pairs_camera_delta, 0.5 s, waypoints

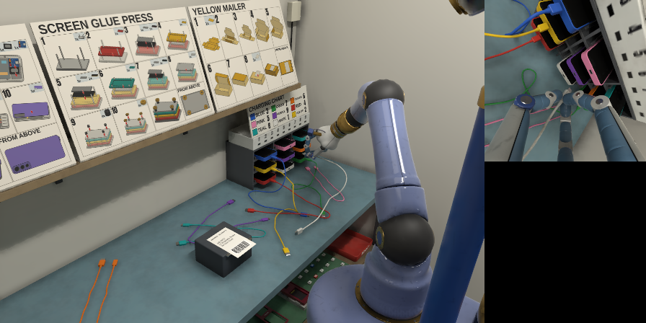R 245 -33 1475, -52 46 72, 29 -69 66, 4, tips 0 -13 145, 4 2 141, -10 7 146. Base. Camera 759, 0 -89 -45

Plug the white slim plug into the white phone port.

position x=-17 y=+60 z=+49 rotation rx=+1.2 ry=-0.7 rz=+2.2 grip=-4 thumb thumb_x=+0 thumb_y=+9 thumb_z=-5 index index_x=-1 index_y=-1 index_z=+0 middle middle_x=+9 middle_y=-12 middle_z=-7 | base forward=+0 left=+0 turn_left=+0.0
